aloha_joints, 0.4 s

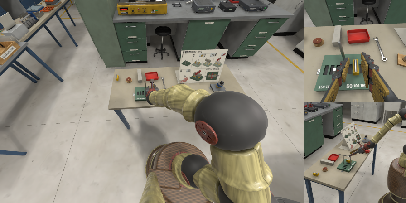R joints -34 -16 56 103 -120 23 -42, 575 259 895, 78 12 -62, 16 -99 1, 32. Torso joints 81. Base. Camera 42 200 1557, 51 5 -86, 10 -100 0
[-0.597, -0.281, 0.976, 1.798, -2.102, 0.397, -0.731, 0.24, 0.081, 0.000, 0.000, 0.000]

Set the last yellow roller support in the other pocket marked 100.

[-0.656, -0.238, 0.675, 1.947, -1.798, 0.398, -1.016, 0.38, 0.081, 0.000, 0.000, 0.000]
